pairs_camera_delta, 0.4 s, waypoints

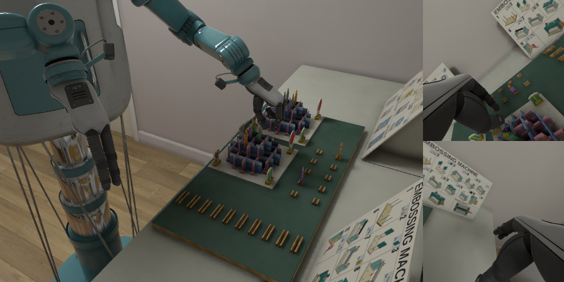R -184 33 634, 3 83 56, 48 48 -73, 96, tips 15 -12 123, 21 106 124, 4 106 125. L 158 -41 1034, 8 84 54, -90 -17 40, 1, tips 15 -35 124, 16 -59 125, 6 -43 73. Base. Camera 710, -3 -82 -56

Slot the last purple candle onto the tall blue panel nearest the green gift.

R: position x=+1 y=+1 z=+0 | L: position x=+68 y=+71 z=-34 rotation rx=+1.5 ry=+2.3 rz=+4.4 grip=-1 thumb thumb_x=+1 thumb_y=+0 thumb_z=-1 index index_x=+0 index_y=+0 index_z=+0 middle middle_x=+0 middle_y=+0 middle_z=+1 | base forward=+0 left=+0 turn_left=+0.0
